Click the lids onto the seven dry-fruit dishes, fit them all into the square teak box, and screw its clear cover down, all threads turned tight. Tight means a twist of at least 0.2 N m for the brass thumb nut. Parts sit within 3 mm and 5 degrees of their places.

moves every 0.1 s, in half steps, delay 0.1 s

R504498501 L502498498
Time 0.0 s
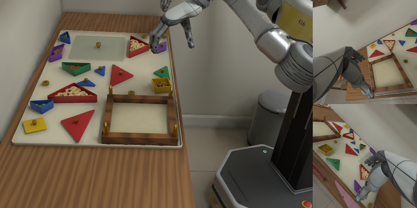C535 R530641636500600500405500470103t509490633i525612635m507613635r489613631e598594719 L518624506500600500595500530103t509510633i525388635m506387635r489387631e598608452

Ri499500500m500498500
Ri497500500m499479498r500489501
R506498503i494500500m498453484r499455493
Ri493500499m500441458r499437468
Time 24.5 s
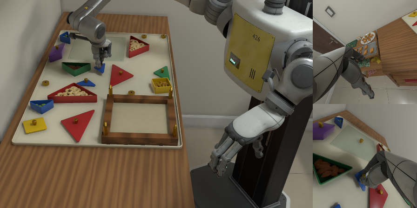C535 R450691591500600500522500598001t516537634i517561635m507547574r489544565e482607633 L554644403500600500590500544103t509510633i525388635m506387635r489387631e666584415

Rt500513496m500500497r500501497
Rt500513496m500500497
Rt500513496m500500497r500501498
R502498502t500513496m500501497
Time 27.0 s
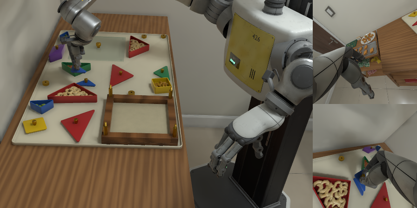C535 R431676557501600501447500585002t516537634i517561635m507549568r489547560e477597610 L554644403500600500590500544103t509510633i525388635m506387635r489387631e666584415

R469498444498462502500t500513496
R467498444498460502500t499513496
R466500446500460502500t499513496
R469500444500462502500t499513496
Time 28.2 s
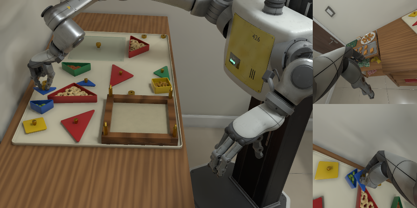C535 R409677520499600502401499514002t516537634i517561635m507549568r489547560e474604591 L554644403500600500590500544103t509510633i525388635m506387635r489387631e666583415

R495520493t499513496
R500508500498498502500t499513496
Rt499513496
Rt499513496
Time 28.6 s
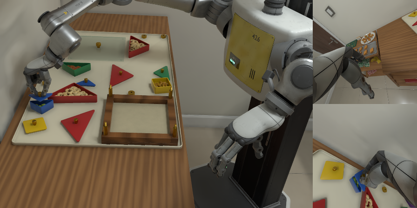C535 R407681517499600501400499507002t516537634i517561635m507549568r489547560e473607590 L554644403500600500590500544103t509510633i525388635m506387635r489387631e667583415

Rt499513496
Rt499513496
Rt499513496
R499498504t499513496
Rt499513496
Rt499513496
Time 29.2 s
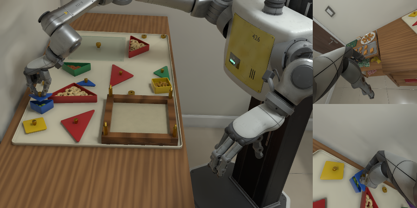C535 R407681517499600501400499507002t516537634i517561635m507549568r489547560e473607590 L554644403500600500590500544103t509510633i525388635m506387635r489387631e667583415

Rt499513496
Rt499513496
Rt499513496
R501504504t499513496
R501510504t499513496
R501512504t499513496
R501512504502502500500t499513496
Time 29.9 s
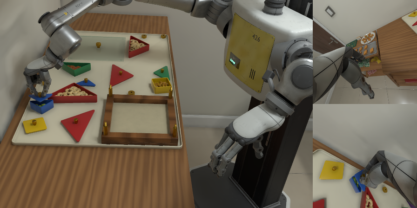C535 R407682517499600501400499507002t516537634i517561635m507549568r489547560e473608590 L554644403500600500590500544103t509510633i525388635m506387635r489387631e667583415

R501514504t499513496
R502516502t499513496
R502518502t499513496
R502518502t498513496
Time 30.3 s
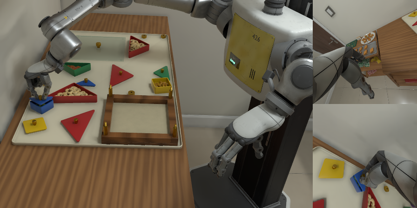C535 R407686517499600502400499508002t516537634i517561635m507549568r489547560e473610589 L554644403500600500590500544103t509510633i525388635m506387635r489387631e667583415

R502518502t498513496
R502520502t498513496
R502526502t498513496
R502532502t498513496
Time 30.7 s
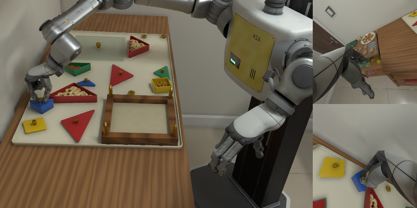C535 R407688517499600502400498508002t516537634i517561635m507549568r489547560e473611589 L554644403500600500590500544103t509510633i525388635m506387635r489387631e666583415

Rt501513496
Rt501512496
Rt501512497
R501530504t501513497
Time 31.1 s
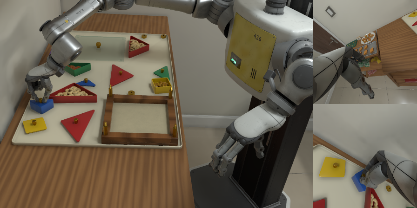C535 R407689517499600501400498507002t516537633i517561635m507549568r489547560e472612588 L554644403500600500590500544103t509510633i525388635m506387635r489387631e666584414

R501528504t501513497
R501520504t501513496
R501510504t501512496
R501500504t501512496i502487496
R501488504t501513496
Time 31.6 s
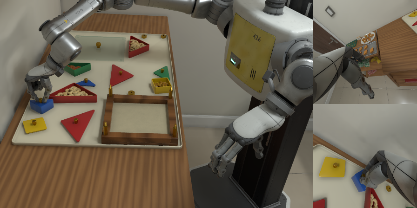C535 R407688517499600502400499507002t516537634i517561635m507549568r489547560e472612588 L554644403500600500590500544103t509510633i525388635m506387635r489387631e666584414

R504480503t501513496i502488496
R504478503t501513496
R502484502t501513496i502487495
Rt501513496
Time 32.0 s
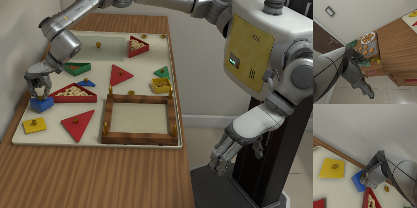C535 R407685517499600502400499507002t516537634i517561635m507549568r489547560e473610589 L554644403500600500590500544103t509510633i525388635m506387635r489387631e667584415

Rt501513496
Rt501513496
Rt501513496
Rt501513496
R502500502t501513496
R502506502t501513496
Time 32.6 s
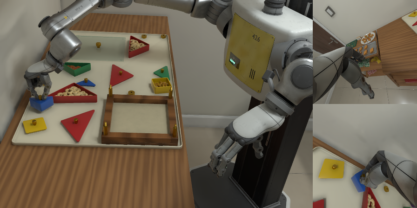C535 R407685517499600502400499507002t516536634i517561635m507549568r489547560e473609589 L554644403500600500590500544103t509510633i525388635m506387635r489387631e667583415

R502510502t501513496
R502512502t501513496
R502510502t501509498i502492497
Rt500502499i500498499
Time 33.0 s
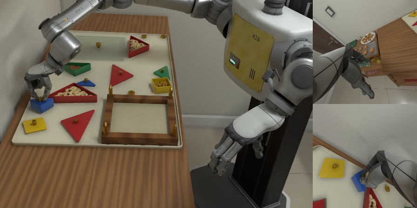C535 R407687517499600502400499507002t516536634i517561635m507549568r489547560e473611589 L554644403500600500590500544103t509510633i525388635m506387635r489387631e667583415

R502498502t500499500i500501500
R502494502
R502494502t500499500i500501500
R502494502
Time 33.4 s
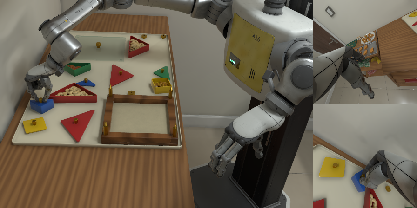C535 R407688517499600502400499507005t516535634i517563635m507549568r489547560e473611589 L554644403500600500590500544103t509510633i525388635m506387635r489387631e667583415

R502494502t499497500i499504500
Rt499493500i499509500m500498503r500498504
Rt499493500i499510500m500497505r500497507
Rm500499508r500497507
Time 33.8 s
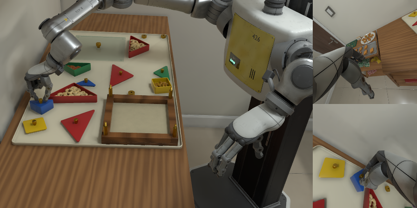C535 R407687517499600502400499507009t515532634i517566635m507548568r489547561e473610589 L554644403500600500590500544103t509510633i525388635m506387635r489387631e667583415

Rr500499506
R502494502i500501500m500500504r500499504
R502478502m500500502r500500503
R506464501m500500502
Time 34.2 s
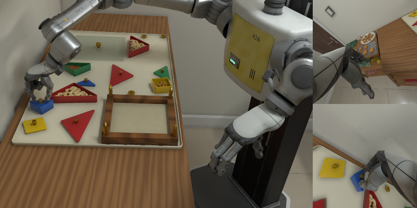C535 R407687517499600502400499507017t515527634i516574635m507547576r489544569e473610589 L554644403500600500590500544103t509510633i525388635m506387635r489387631e667583415

R517460495m500500502r500500501
R533464485498500500500t500502500i500498500m500501503
R557472471498502500500
R577482460t500499500i500501500
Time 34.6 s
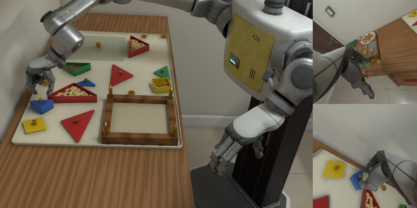C535 R411679515499600501400499508017t515527634i516574635m507546578r489543571e473606590 L554644403500600500590500544103t509510633i525388635m506387635r489387631e667583415

R587494453500504498500t500501500i500499500
R587502453t500504499i500495499
R582512457498502498500t501510498i501489498m500500497r500500497
R571524463498502498500t500500501i499500500m500500501r500500501
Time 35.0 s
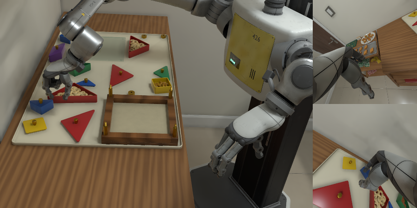C535 R428677505499600501400499510015t515529634i517572635m507547580r489543571e474602584 L554644403500600500590500544103t509510633i525388635m506387635r489387631e666584415

R555538473500502498500t500499500i500501500m500500501r500500501
R537546484t499496501i499505501
R519540493
R506528499
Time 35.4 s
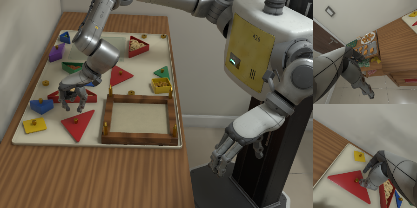C535 R440685499500600500401500511011t515531634i517570635m507547580r489543571e475604578 L554644403500600500590500544103t509510633i525388635m506387635r489387631e666584415

R502512502498502500500
R501502504
hold
hold
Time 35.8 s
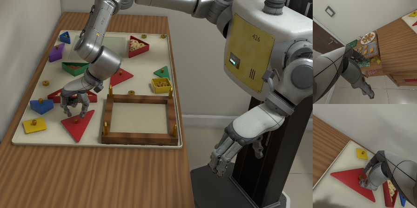C535 R441689498500600500401500512013t515530634i516571635m507547580r489543572e474606577 L554644403500600500590500544103t509510633i525388635m506387635r489387631e666584415

R500510502
R500520502t500501500i500499500
R502522502t501504500i500496500
R502520502
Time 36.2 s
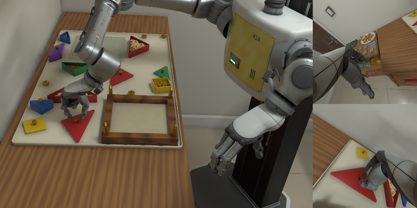C535 R441691498500600500401500512013t515530634i516571635m507547580r489543572e474608576 L554644403500600500590500544103t509510633i525388635m506387635r489387631e666584415

R502512502t500504500i500496500
Rt500503500i500496500
Rt500503500i500496500
Rt500503500i500496500
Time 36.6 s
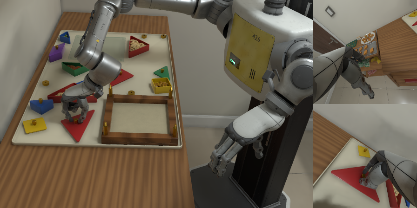C535 R441694498500600500401500512006t516534634i517566635m507547580r489543572e474610576 L554644403500600500590500544103t509510633i525388635m506387635r489387631e666584415

Rt500503500i500496500
Rt500499500i500499500
R501494504t500504498i501495498m500500499r500500499
R501488504t501510497i502490496m500500496r500500497
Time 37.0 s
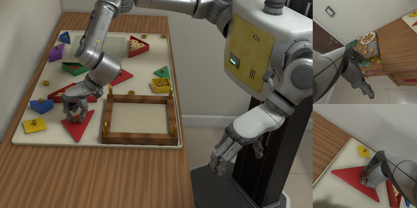C535 R441694498500600500401500512003t516536634i517563636m507547580r489543572e474610576 L554644403500600500590500544103t509510633i525388635m506387635r489387631e666584415

R502482502t501515495i502487495
R502480502t501514496i502489496m500500497r500500497
R500486502t501513496m500500497r500500497
Rt501513496m500500497r500500497
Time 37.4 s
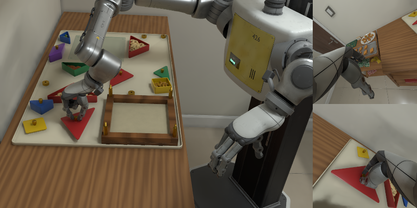C535 R441692498500600500401500512001t516537633i517562635m507547576r489543568e474608577 L554644403500600500590500544103t509510633i525388635m506387635r489387631e666584415

Rt501512496m500500497r500500497
Rt501512496m500500497r500501497
R502494502t501512496m500500497r500501497
R502480502t501512496m500500497r500501497
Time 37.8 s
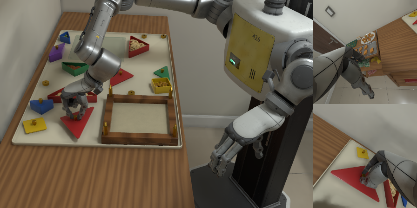C535 R441691498500600500401500512001t516537633i518562635m507548573r489544565e474608577 L554644403500600500590500544103t509510633i525388635m506387635r489387631e666584415

R501462506500502500500t501512496m500500497r500501497
R500450514500510500500t501512496m500500497
R496448524500518500500
R493454533500526500500t501512496m500501499r500502499
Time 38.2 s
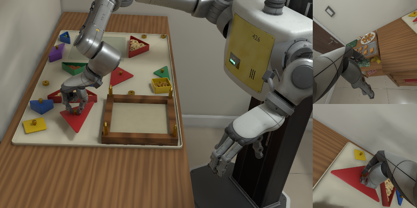C535 R441684499500600500401500515001t516537633i518562635m507548569r489545561e475604578 L554644403500600500590500544103t509510633i525388635m506387635r489387631e666583415

R492464539500534498500
R491476541500536498500
R491484543502536500500
R491490543502538500500
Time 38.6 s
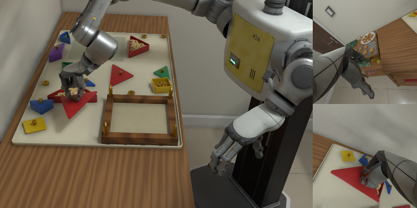C535 R439676507501600499407501538002t516537633i518562635m507549568r489547560e475600580 L554644403500600500590500544103t509510633i525388635m506387635r489387631e666584415

R491494543500538500500
R491498543500536500500
R491498545502536498500
R491498545502536498500
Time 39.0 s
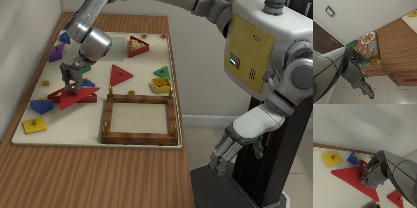C535 R437675516500600499421500562002t516537633i518562635m507549568r489547560e475600582 L554644403500600500590500544103t509510633i525388635m506387635r489387631e666584415

R491498543500536500500
R491500543500536500500
R493500543502536498500
R493500543502536498500
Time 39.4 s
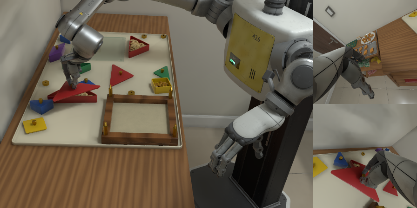C535 R435675525501600500442501581002t516537633i518562635m507549568r489547560e475601584 L554644403500600500590500544103t509510633i525388635m506387635r489387631e666583415

R491502541500536500500e500500500
R491504543500536500500e500496498
R491504541500536500500e500500500
R492508537500532500500e498506498
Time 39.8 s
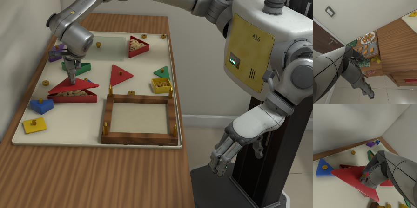C535 R433676534501600500466500594002t516537633i518562635m507549568r489547560e474601585 L554644403500600500590500544103t509510633i525388635m506387635r489387631e666583415

R493514531502524500500e499504492
R496518522502516500500e499508492
R500516512500508500500
R501510506
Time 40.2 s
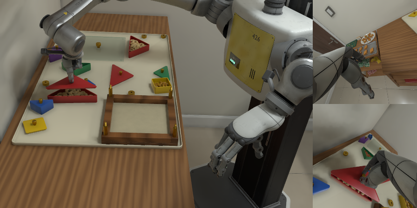C535 R431679540501600501485499599002t516537633i518562635m507549568r489547560e474602585 L554644403500600500590500544103t509510633i525388635m506387635r489387631e667583415

hold
hold
hold
R502504502
R502512502
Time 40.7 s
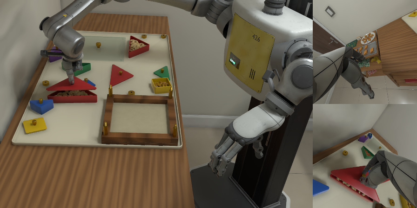C535 R431681541501600501486500599002t516537633i518562635m507549568r489547560e474603585 L554644403500600500590500544103t509510633i525388635m506387635r489387631e667584415

R502514502500502500500
R504512503
R503514505
R501518504
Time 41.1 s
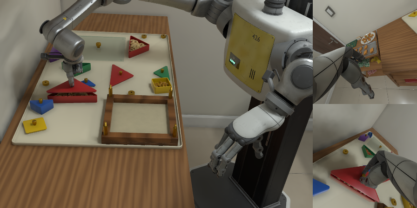C535 R431684541501600501487500599002t516537633i518562635m507549568r489547560e474605585 L554644403500600500590500544103t509510633i525388635m506387635r489387631e667584415

R502520502
R502518502
R502518502498500502500
R502520502
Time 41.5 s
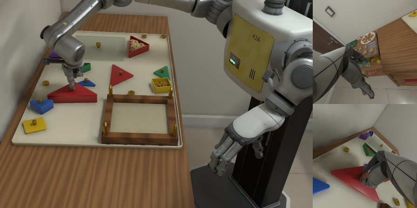C535 R431688541501600501487499599001t516537633i518562635m507549568r489547560e473607584 L554644403500600500590500544103t509510633i525388635m506387635r489387631e667584415

R500526502
R500532502t501511497i502488496
R500532502t501512497
R500530502t501512497
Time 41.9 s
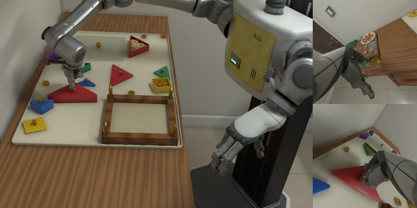C535 R431689541500600500487500599001t517538633i518562634m507549568r489547560e473608584 L555644403500600500590500544103t509510633i525388635m506387635r489387631e666584415

R500522502t501512497
R500512502t501512497
R500500502t501511497
R502490502t500511497
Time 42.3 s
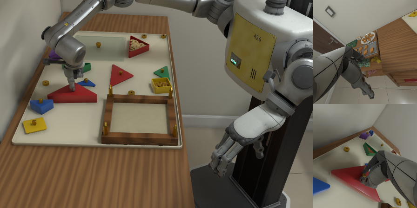C535 R431689541500600500487500599001t517538633i518562635m507549568r489547560e473608584 L554644403500600500590500544103t509510633i525388635m506387635r489387631e666584414

R502482502t501511497
R504478503t501512496
R504482503t501513496i501488496
Rt501513496
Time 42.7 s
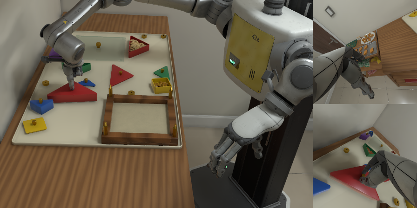C535 R431686541501600500487500599002t516537634i518562635m507549568r489547560e474606585 L554644403500600500590500544103t509510633i525388635m506387635r489387631e666584415

Rt501513496
Rt501512496
Rt501512496
Rt501512496
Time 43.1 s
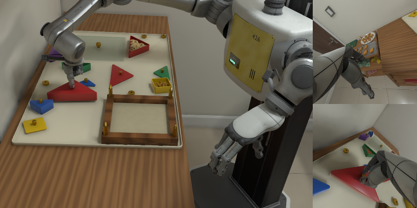C535 R431685541501600500487500599002t516537634i518562635m507549568r489547560e474606585 L554644403500600500590500544103t509510633i525388635m506387635r489387631e667584415

Rt501513496
Rt501513496
R502502502t501512496
R502508502t501512496
R502510502t501512496
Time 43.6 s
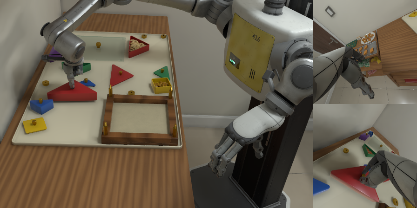C535 R431686541501600500487500599002t516537634i518562635m507549568r489547560e474606585 L554644403500600500590500544103t509510633i525388635m506387635r489387631e667583415

R502508502t500509497i501491497
Rt500503499i500497499
Rt500499500i500501500
R502494502
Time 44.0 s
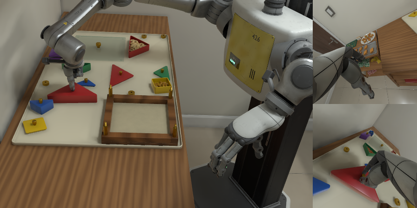C535 R431688541501600500487500599002t516537634i517562635m507549568r489547560e473607585 L554644403500600500590500544103t509510633i525388635m506387635r489387631e667584415

Ri500501500
R502494502t500499500i500501500
R502494502t500497500i500503500
Rt499493500i499507500m500499503r500498503
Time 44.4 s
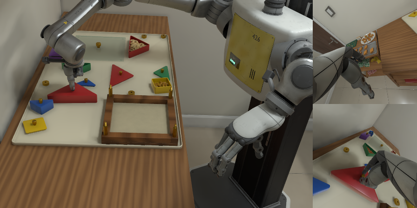C535 R431687541501600500487500599005t516535634i517564635m507549568r489547560e473607585 L554644403500600500590500544103t509510633i525388635m506387635r489387631e667583415

Rt499493500i499509500m500498505r500497507
Rm499499508r500497507
Rr500498507
R499496504t500499500m499501504r500499505
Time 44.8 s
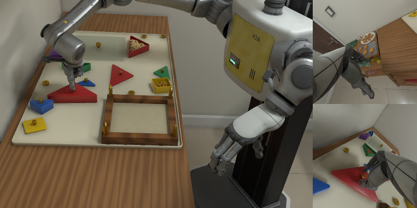C535 R431687541501600500487500599015t515528634i516573635m507547573r489544566e473606585 L554644403500600500590500544103t509510633i525388635m506387635r489387631e667584415

R499482504m500500502
R502468502500498500500m500500502
R501464496500494500500m500500502
R495468491500488500500t500501500i500498500m500500503
